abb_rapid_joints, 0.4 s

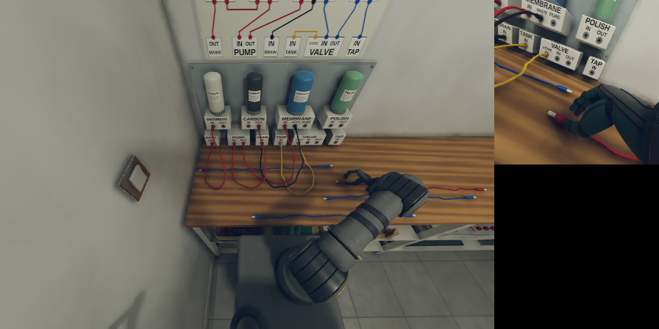R joints 53 63 -9 73 -103 -64 85, 454 -334 848, 22 45 -87, 98 -9 20, 17, tips 13 27 103, 20 56 105, 6 55 105. Torso joints 573. Base. Head 0 52. Camera 15 158 1538, 61 0 -79, 0 -100 0
MoveAbsJ [53.5,63.4,-8.8,72.7,-103.4,-64.3,84.9], vmax, fine, tool0;
g_MoveTo 16.7;
Set_thumb [13.1,26.6,103.4];
Set_index [19.5,56.4,105.0];
Set_middle [5.6,55.4,104.6];
Set_torso [573.1];
Set_base [0.0,0.0,0.0];
Set_head [0.0,52.1];

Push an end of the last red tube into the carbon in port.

MoveAbsJ [53.2,64.6,-8.2,74.1,-102.2,-63.0,82.5], vmax, fine, tool0;
g_MoveTo 22.6;
Set_thumb [12.8,21.2,104.5];
Set_index [19.8,56.4,105.0];
Set_middle [5.6,56.2,105.1];
Set_base [0.0,0.2,0.0];
